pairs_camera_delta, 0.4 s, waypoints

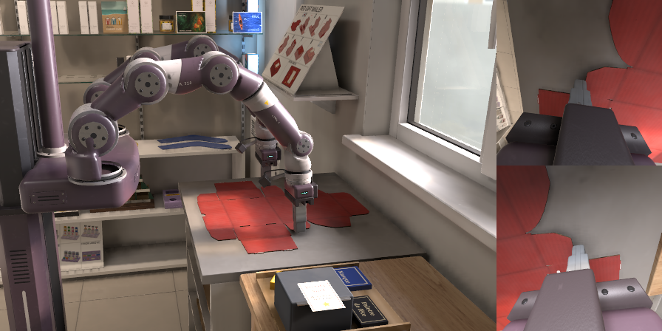R 134 160 1358, 5 96 26, 22 24 -94, 0. L 57 54 1677, 1 93 37, 22 36 -91, 0. Base. Camera 598, 1 -95 -31

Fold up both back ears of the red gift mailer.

R: position x=-5 y=-36 z=+9 rotation rx=+0.5 ry=+0.0 rz=+0.0 grip=+1 | L: position x=+5 y=-23 z=-29 rotation rx=-0.4 ry=+0.1 rz=-0.3 | base forward=+0 left=+0 turn_left=+0.0
